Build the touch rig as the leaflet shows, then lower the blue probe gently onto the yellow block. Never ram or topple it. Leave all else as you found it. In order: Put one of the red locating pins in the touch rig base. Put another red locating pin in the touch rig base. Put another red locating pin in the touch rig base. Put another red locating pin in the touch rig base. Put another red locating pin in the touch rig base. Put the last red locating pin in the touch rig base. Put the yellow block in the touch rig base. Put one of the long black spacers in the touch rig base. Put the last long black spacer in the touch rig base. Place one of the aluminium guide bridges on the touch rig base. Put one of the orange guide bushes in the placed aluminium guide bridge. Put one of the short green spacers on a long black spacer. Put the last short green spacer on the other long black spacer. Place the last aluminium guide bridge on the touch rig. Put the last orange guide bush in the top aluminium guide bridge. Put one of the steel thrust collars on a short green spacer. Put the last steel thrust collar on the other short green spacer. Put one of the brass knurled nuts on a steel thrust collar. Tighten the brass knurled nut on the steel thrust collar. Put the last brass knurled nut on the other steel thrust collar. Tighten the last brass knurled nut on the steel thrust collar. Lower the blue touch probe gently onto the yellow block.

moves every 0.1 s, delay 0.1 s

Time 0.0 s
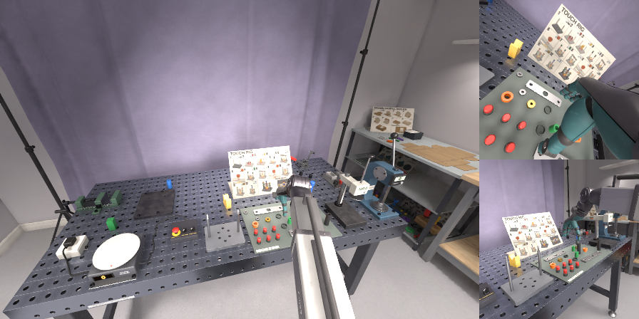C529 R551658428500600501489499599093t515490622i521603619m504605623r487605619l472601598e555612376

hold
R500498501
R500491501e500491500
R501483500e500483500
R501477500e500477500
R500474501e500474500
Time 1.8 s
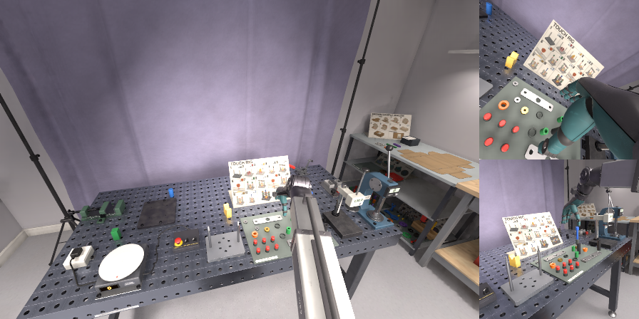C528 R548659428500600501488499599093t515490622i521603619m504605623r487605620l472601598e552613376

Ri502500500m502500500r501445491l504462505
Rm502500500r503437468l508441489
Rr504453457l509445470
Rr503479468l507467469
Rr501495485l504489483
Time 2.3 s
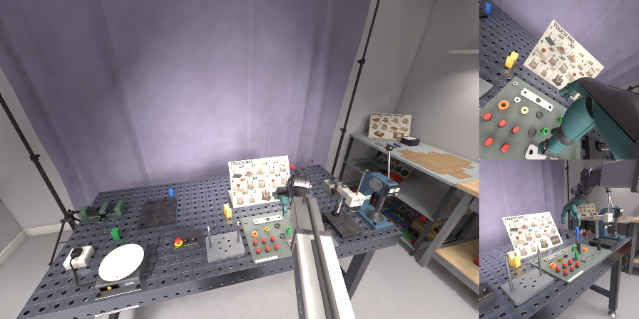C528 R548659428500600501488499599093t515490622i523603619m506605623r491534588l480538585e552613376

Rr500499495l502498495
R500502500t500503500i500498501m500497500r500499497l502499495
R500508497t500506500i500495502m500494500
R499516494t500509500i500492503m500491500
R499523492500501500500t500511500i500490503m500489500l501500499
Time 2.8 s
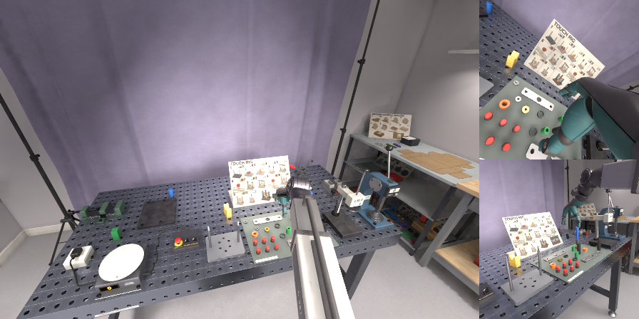C528 R548661427500600501488499599092t515494622i523600620m506601623r491532579l481532571e552614376

R499526491t500511500i500489502m500489500
R498528490499501500500t500512500i500489502m500489500
R498527490t500510500i500489501m500489500
R498528489500501500500t500508500i500489500m500489500
R498528489500501500500t500506500i500491500m500488500
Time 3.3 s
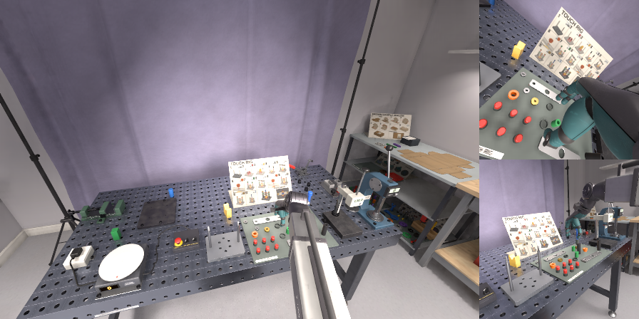C528 R546678421500600501490499600056t515511622i523582623m506582623r491532579l482532571e550628369

R498527490500501500500t500505500i500493500m500488500
R499528490499501500500t500506500i500492500m500493500
R499528490499501500500t500507500m500495500
R498527490500501500500t500508500i500494500m500496500
R498527490500501500500t500507500
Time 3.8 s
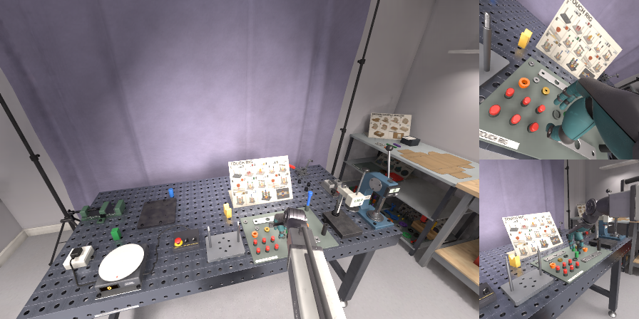C528 R545693415500600500492500600035t515521622i523571623m506570623r491532579l482532571e549641363

R498526491t500503499i500495499m500495499r500500499
R499521493i500499500m501500500
R500514495t500502500m500501500
R500507498
R500502500
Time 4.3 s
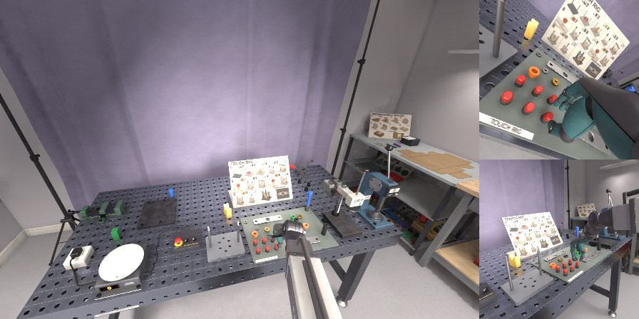C528 R545702412500600500493500600028t515525622i523568623m506568623r491532578l482532571e548648360

hold
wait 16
R500508501t499503500i500495500m500497500
R500515501t499505500i500493499m500495500
R500515501t500505500i500492499
R500512500t500505500i500494499m500495500
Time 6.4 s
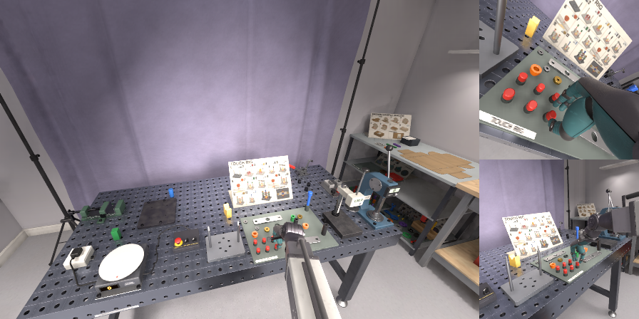C528 R545706412500600500493500600022t515529622i523565623m506566623r491532578l482532571e548651360

R500507500t500505500i500497500m500495500
Rt500505500i500502500m500495500
Rt500500499m500495500
Rt500502499i500499500m500499500
Rt501508497i500495499m500497498r500499498l501500499
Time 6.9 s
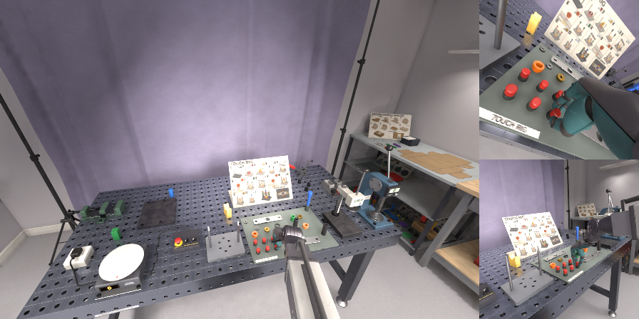C528 R545709412500600500493500600013t515533623i523562623m506560623r491532578l482532571e548654360

Rt501513496i499492498m500495497r500499496l502499496
Rt501511497i499495499
Rt501511496i499494499r500499496l502499496
Rt501511496m500495498r500499496l502499496
Rt501512496r500499496l501499496
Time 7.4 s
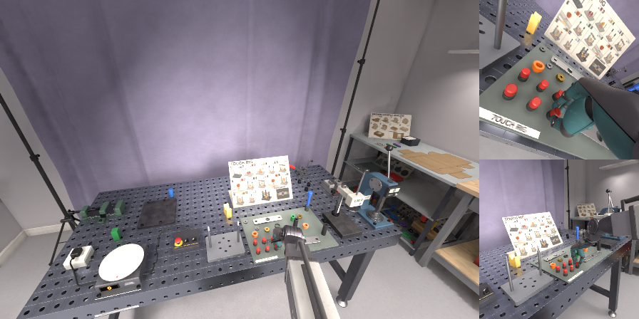C528 R545709412500600500493500600010t515535622i524560622m506559623r492531574l483531566e548654360

Rr500499496l501499496
R500497501i499494499m500494498r500499496l501500497
R500493501t502513495i499493498r500499496l501500497
R500489501m500494497r500499496
R500487501i498493498r500499496l500500498
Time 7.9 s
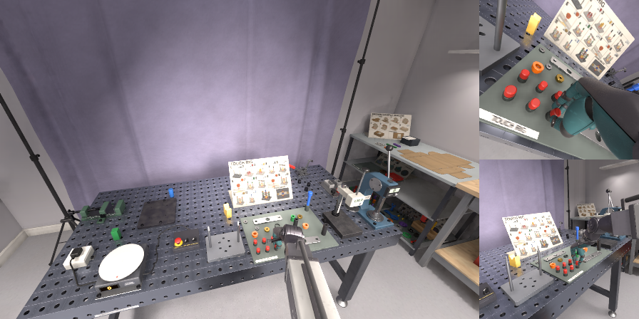C528 R545707412500600500493500600010t515535622i524560622m506559623r492529570l484530560e548652360

R496484502t502513495m499493497r500500496l500501499
R489482503500499500500r500500496l500501499
R478483498500498500500t502514495i498492498l500501499
R468485492500498500500
R460489487t502515495i499491498m500493497r500500497
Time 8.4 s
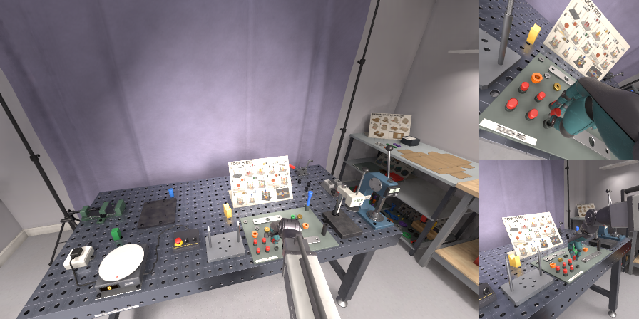C528 R539699412500600500491500600010t515535622i524561622m506559623r492529566l483531557e544645360

R456492484500499500500t502515494
R454496484
R454499486
R453502489
R452505492
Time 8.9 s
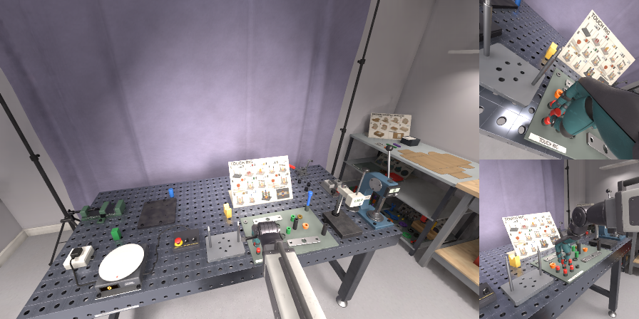C528 R515695404501600500490500599009t515535622i524560622m506559622r492528564l483531556e525642352

R452509497
R453511502
R460513508
R466515513
R476513514
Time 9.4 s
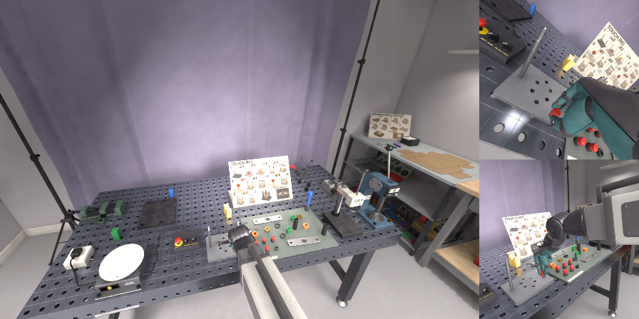C528 R489700403501600500490500599009t515535622i524560622m506559622r492528564l483531556e504646352

R486508511
R494504506
hold
hold
R501500500
hold
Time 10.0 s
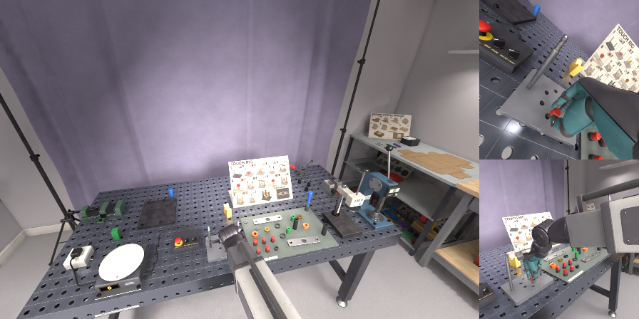C528 R482704407500600500490500599009t515535622i524560622m506559622r492528564l483531556e497650357

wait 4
R502500501
hold
hold
hold
R500502501
R500504501501499501500
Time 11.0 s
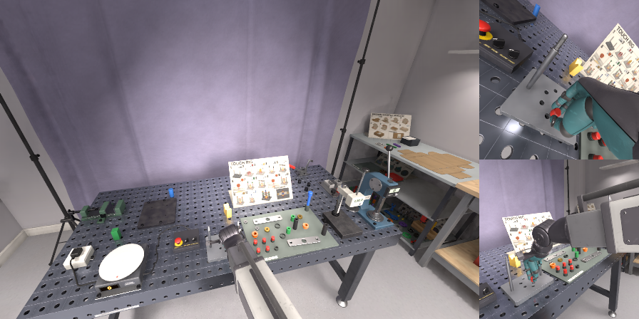C528 R482704407500600500490500599009t515535622i524560622m506559622r492528564l483531556e498650357

R500504501
R500504501
R500505501
R501507501
R501508500
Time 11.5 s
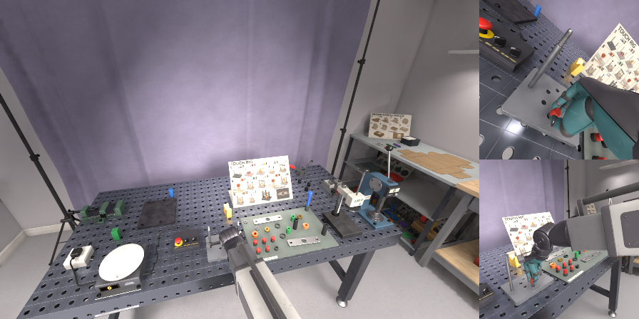C528 R481706407499600501489499599009t515535622i524560622m506559622r492528564l483531556e498652357

R501509500
R501506501
hold
hold
Rt502511496i498493498m500495497
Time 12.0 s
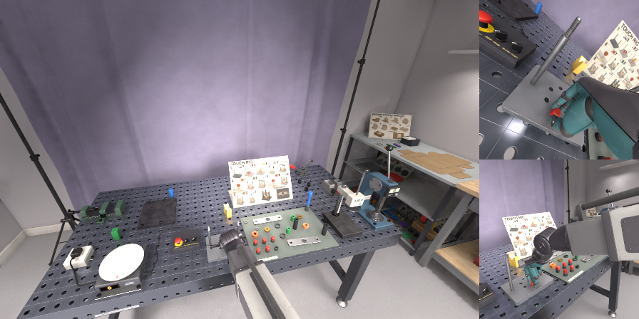C528 R481710407499600501489499599009t515535622i524560622m506559622r492528564l483531556e498655357

R501499501t501504499i499498499m500498499r500500499
Rt500499500i500501500m500501500r500500501
Rr499500500
Ri500501500m500501500r500500499
Rt500500499i500501500m500501500r500500499
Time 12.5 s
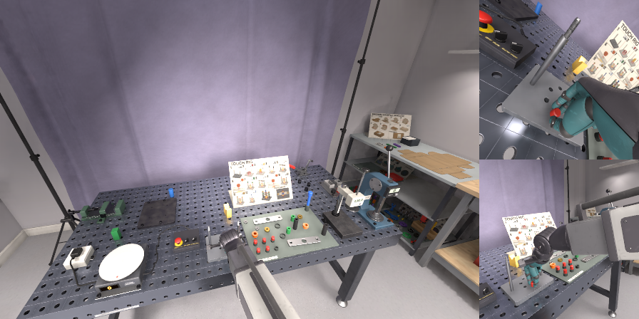C528 R481710407499600501489499599013t515533622i524561623m506560623r492528565l483531557e498655357

Rt500498500i500503501m500503500
Ri500502500r500500501l500500501
R501499500t500496500i500505500m500505500r500500502l500500502
R501498500t500495500i500506500m500506500r499501505
R501492501r499501505l500500508
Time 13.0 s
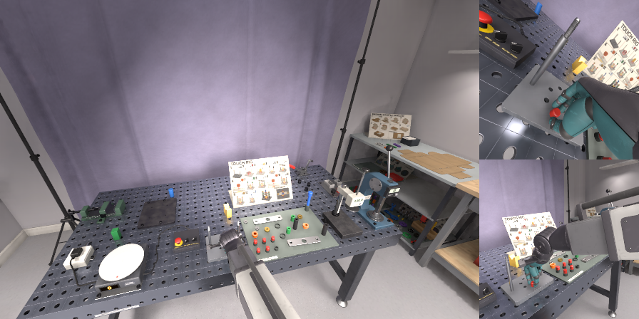C528 R482709407499600501489499599018t515531622i524564623m506564623r492528566l483531557e498654357

R503485500i499502500l500500506
R514481491r500501503l500501509
R528479484500501499500r500501503
R540481488500505496500r500501503l500501506
R546486498500508491500r500501503l500501505
